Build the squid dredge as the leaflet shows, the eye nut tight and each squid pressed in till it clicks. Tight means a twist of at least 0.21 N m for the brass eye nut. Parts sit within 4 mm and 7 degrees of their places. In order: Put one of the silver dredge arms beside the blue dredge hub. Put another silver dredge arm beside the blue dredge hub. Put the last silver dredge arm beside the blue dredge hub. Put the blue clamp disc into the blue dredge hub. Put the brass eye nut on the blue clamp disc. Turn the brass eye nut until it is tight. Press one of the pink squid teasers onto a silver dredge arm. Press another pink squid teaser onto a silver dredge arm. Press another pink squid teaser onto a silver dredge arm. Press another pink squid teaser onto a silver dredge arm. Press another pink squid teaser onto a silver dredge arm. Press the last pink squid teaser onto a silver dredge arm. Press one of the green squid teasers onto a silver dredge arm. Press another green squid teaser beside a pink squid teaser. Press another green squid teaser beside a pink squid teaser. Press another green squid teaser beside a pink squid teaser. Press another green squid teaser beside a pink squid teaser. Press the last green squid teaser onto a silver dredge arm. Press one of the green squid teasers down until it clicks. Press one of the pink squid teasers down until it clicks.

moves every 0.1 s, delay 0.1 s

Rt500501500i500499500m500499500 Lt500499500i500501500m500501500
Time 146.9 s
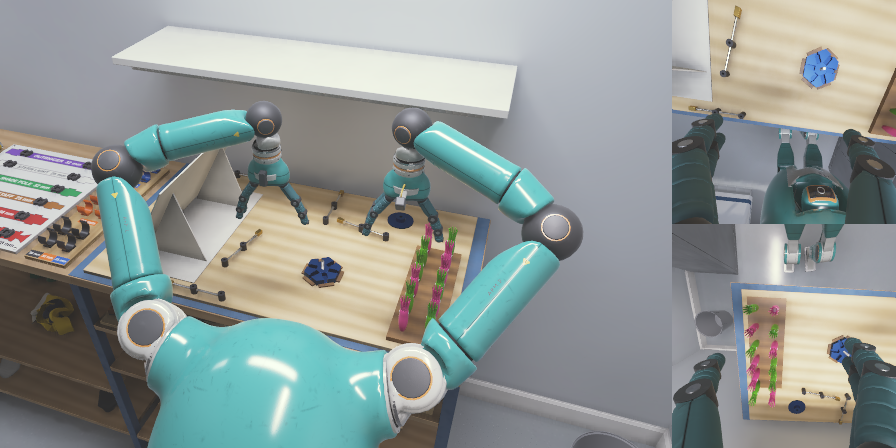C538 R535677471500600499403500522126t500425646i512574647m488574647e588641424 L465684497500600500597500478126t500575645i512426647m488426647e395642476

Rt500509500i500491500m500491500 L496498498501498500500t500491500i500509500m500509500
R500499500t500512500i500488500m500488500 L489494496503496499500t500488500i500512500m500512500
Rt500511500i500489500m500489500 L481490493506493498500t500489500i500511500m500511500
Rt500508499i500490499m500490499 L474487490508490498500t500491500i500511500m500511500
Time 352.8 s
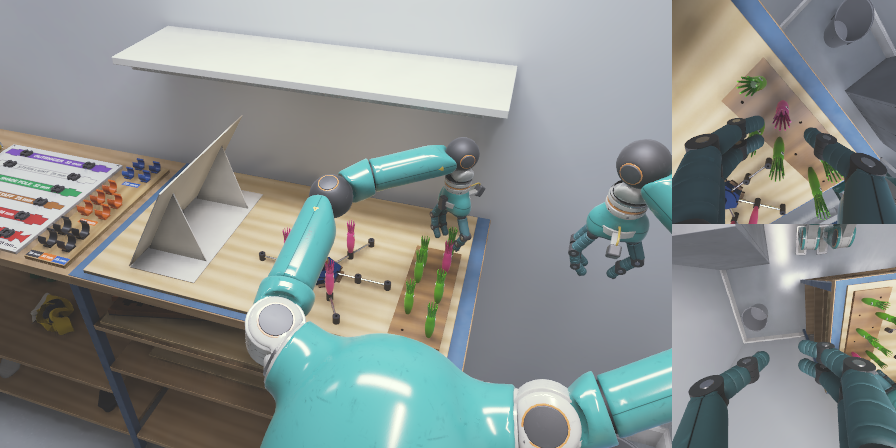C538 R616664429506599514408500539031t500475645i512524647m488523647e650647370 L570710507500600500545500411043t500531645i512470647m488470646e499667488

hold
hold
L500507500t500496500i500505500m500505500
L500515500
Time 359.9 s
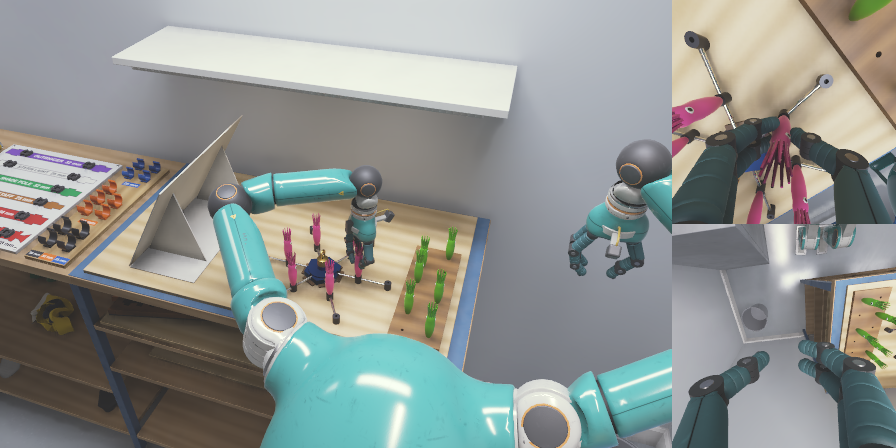C538 R616664429506599514408500539031t500475645i512524647m488523647e650647370 L515725504496600501540503409010t500514644i512487646m488486646e444672488

Lt500502500i500497500m500497500
Lt500503500i500496500m500496500
Li500496500
hold
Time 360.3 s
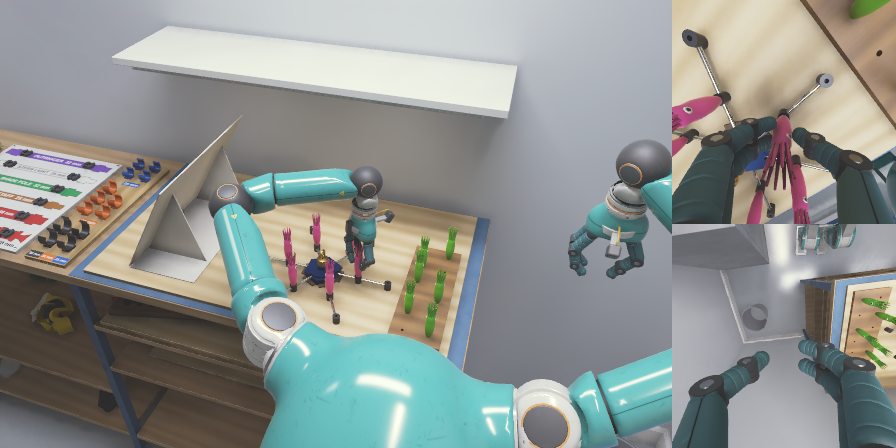C538 R616664429506599514408500539031t500475645i512524647m488523647e650647370 L515725503496600501540502409018t500518644i512483646m488482646e444672489

Li500497500m500498500
L500495500t500507501i500492500m500493500
L500483500t500511501i500489500m500490500
L500470500
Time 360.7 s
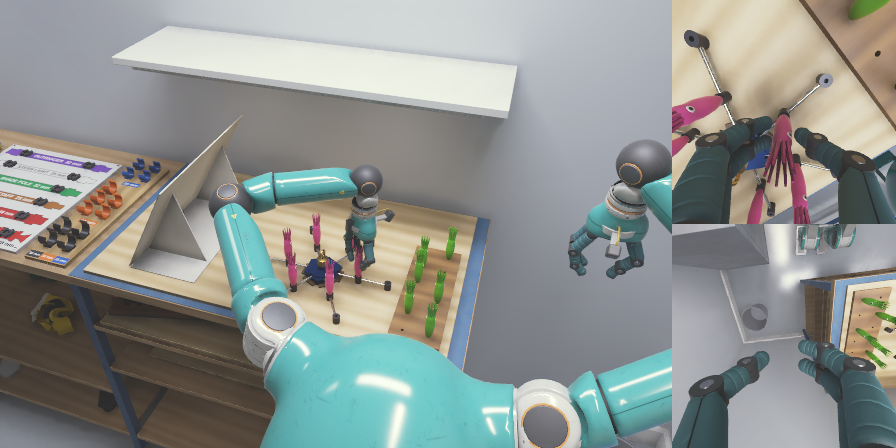C538 R616664429506599514408500539031t500475645i512524647m488523647e650647370 L515723503496600501540502409027t500522644i512478647m488478646e444672489

L500457500t500507501
L506456493
L520472476500499499500e517485501
L532489461e525486503
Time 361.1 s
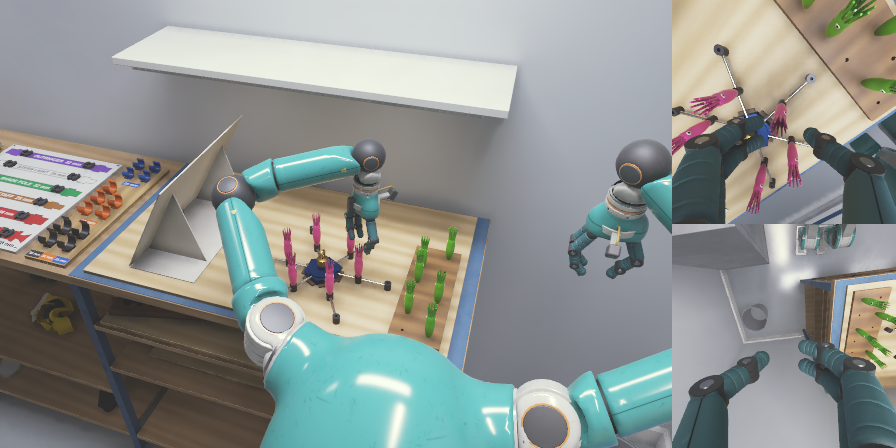C538 R616664429506599514408500539031t500475645i512524647m488523647e650647370 L517706501497600501541502409043t500530646i512470647m488471646e447667488

L538500453499499499500
L539506453499498498500
L537509459
L531510467499499498500
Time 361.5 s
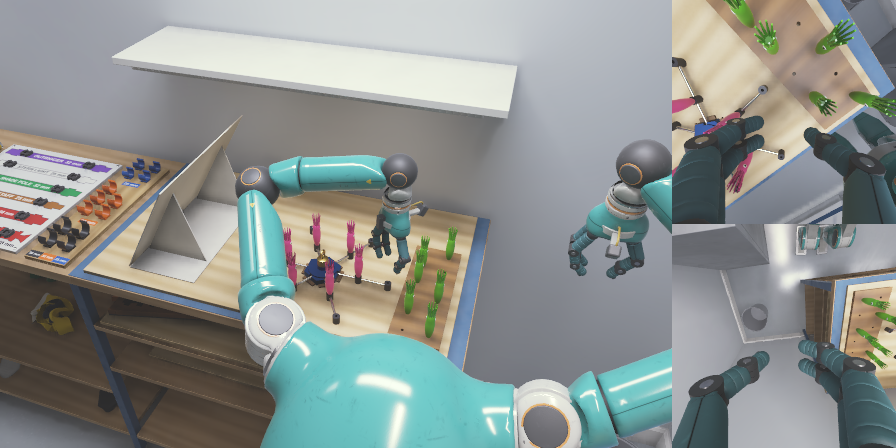C538 R616664429506599514408500539031t500475645i512524647m488523647e650647370 L534707481498600501543501410043t500531646i512470647m488471646e459662490

L525510478499498498500
L517509487
L508505495
L502502499
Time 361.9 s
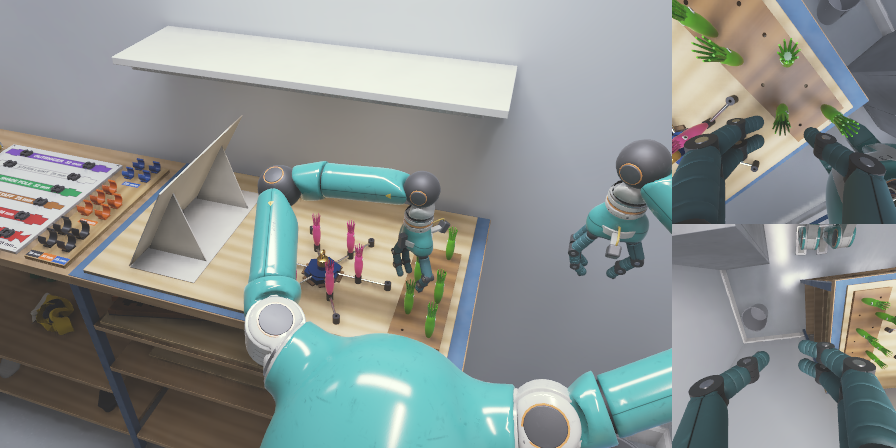C538 R616664429506599514408500539031t500475645i512524647m488523647e650647370 L543710473500600500544500410043t500531646i512470647m488471646e471663491

hold
hold
L499506501t500497500i500503500m500502500e497500500
L499514501t500495500i500505500m500505500e498503501
L500523501t500495500e499509503
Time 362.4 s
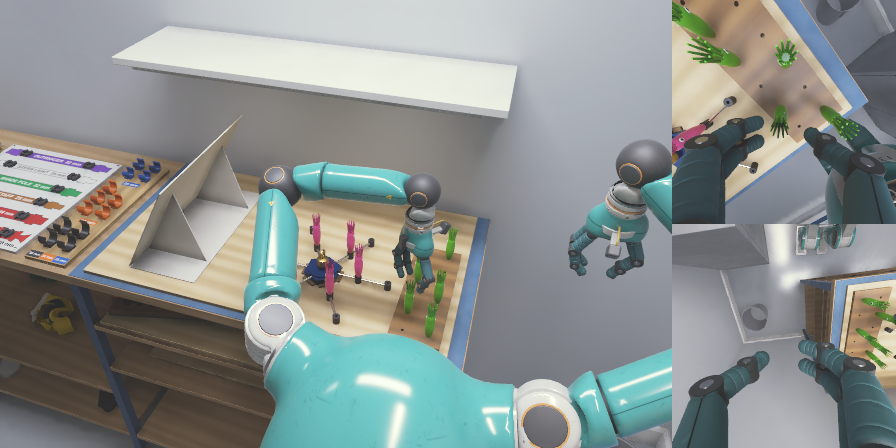C538 R616665429506599514408500539031t500475645i512524647m488523647e650647370 L543712473500600500545500410043t500530646i512470647m488471646e471663491

L500530500t500495500i500505500m500505500
L500527500t500495500i500505500m500505500
L500519500t500495500i500505500
L500511500t500495500i500505500m500504500
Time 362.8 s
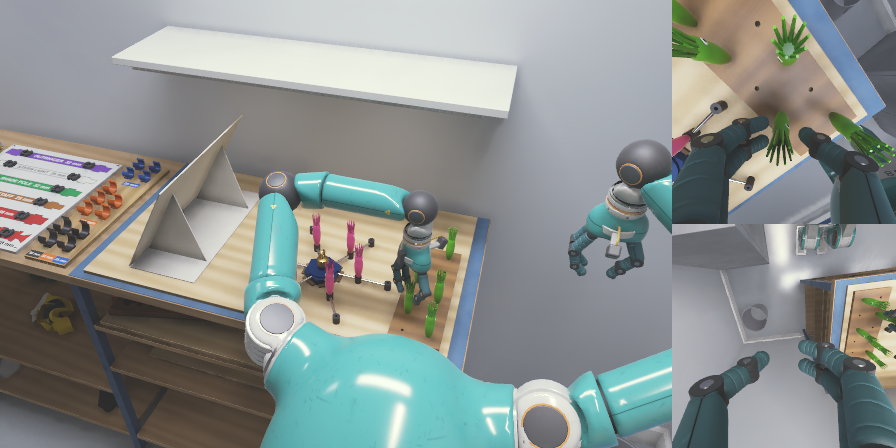C538 R616665429506599514408500539031t500475645i512524647m488523647e650647370 L543723473500600500545500410030t500524646i512476647m488477646e471668493

Lt500495500i500505500m500504500
Lt500495500i500505500m500504500
Lt500495500i500505500m500504500
Lt500495500i500505500m500504500
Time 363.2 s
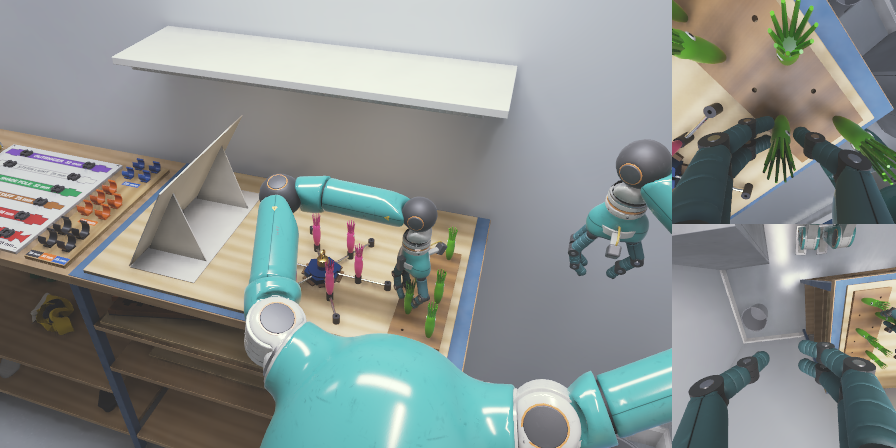C538 R616664429506599514408500539031t500475645i512524647m488523647e650647370 L543726473500600500545500410019t500518646i512482647m488481646e471669493

Lt500495500i500505500m500504500
Lt500500499i500501500m500502500
Lt500485493i500512495m500511496
Lt500470482i500523488m500522489
Lt500461473i500531482m500531483
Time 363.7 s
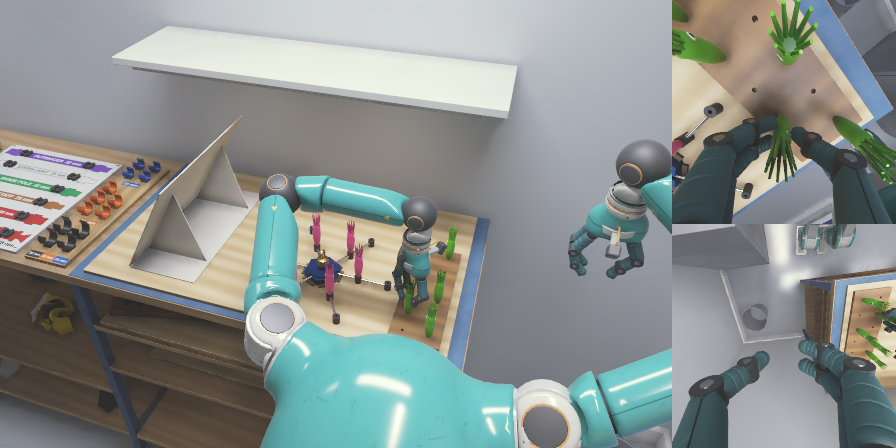C538 R616664429506599514408500539031t500475645i512524647m488523647e650647370 L543725473500600500545500410013t500515645i512485647m488484647e471669493

L500498500t500463474i500530483
L500490500t500464475
L499481501t500465476
L493473504501499500500
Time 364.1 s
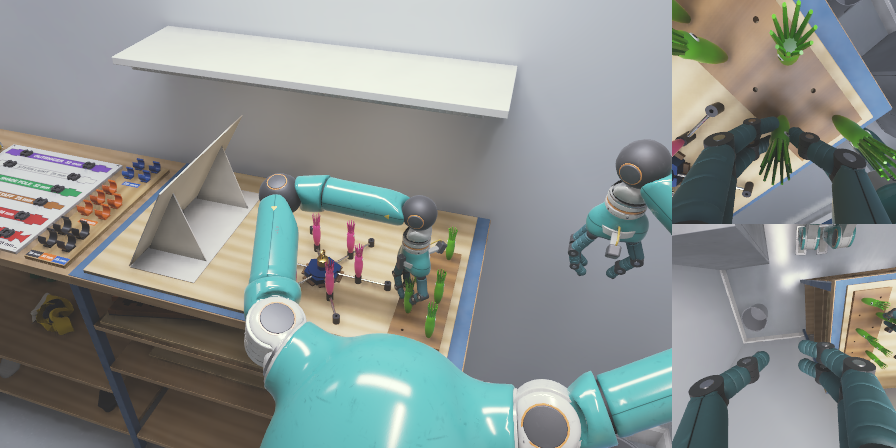C538 R616665429506599514408500539031t500475645i512524647m488523647e650647370 L543724473500600500545500410009t500512644i512487646m488485646e471669493

L484470508501498500500
L469474517502497499500
L455481525502496498500e448493489
L448487528503495497500
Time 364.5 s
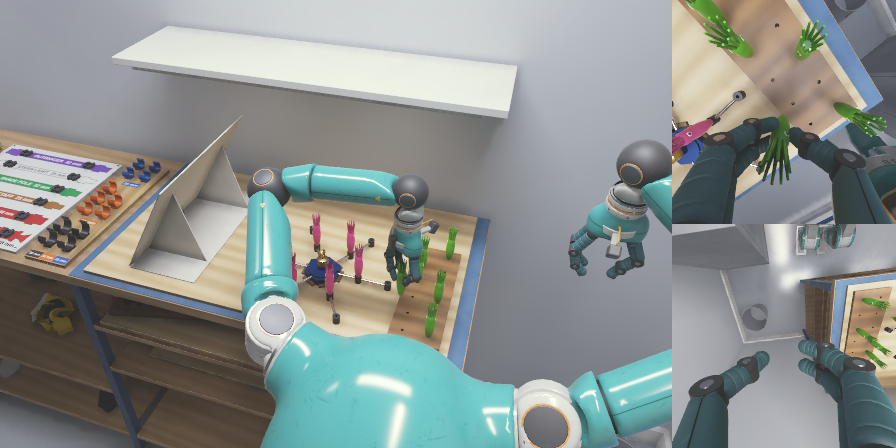C538 R616665429505599514408499539031t500475645i512524647m488523647e650647370 L536712477501600502547501412009t500512644i512487646m488485646e462664491

L447490528503495497500
L447492529503495498500
L447493529503495498500
L446495528502496498500
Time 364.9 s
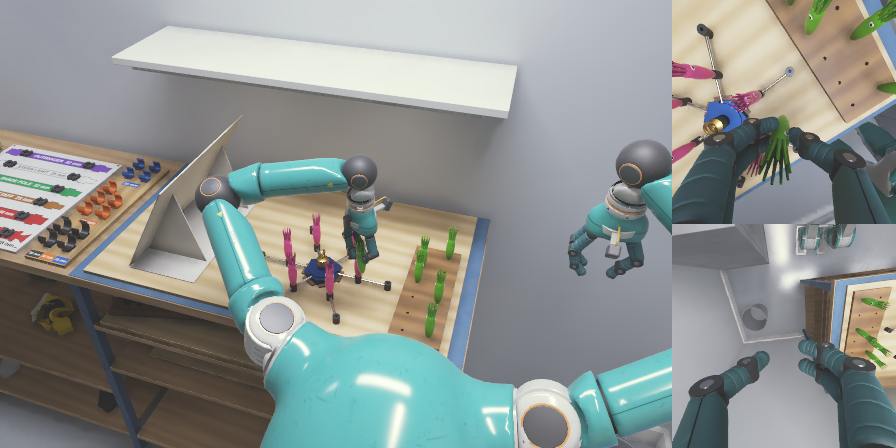C538 R616665429506599514408500538031t500475645i512524647m488523647e650647370 L513707490506600506554503416009t500512644i512487646m488485646e437665483

L444497525502496499500
L443497522502496499500
L442498519502496499500
L442502519501497500500
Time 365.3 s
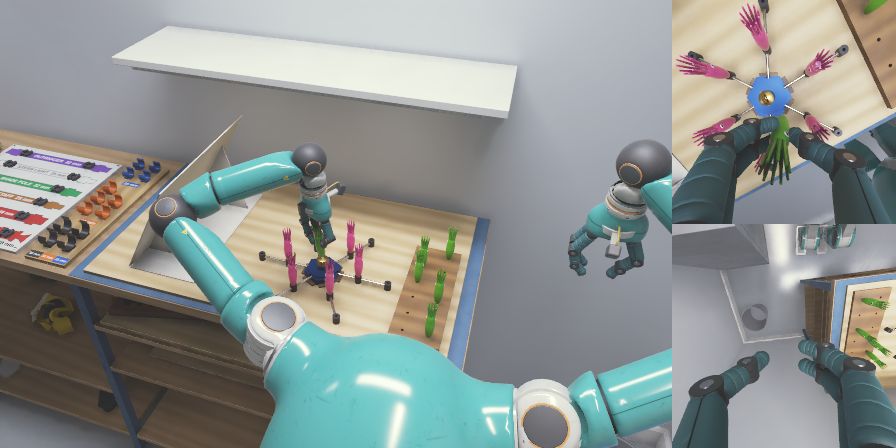C538 R616665429505599514408500538031t500475645i512524647m488523647e650647370 L488705501508599510559503419009t500512644i512487646m488485646e417667468

L444507520501498502500
L449515525500500503500
L457522531498501504500
L467521535497503506500
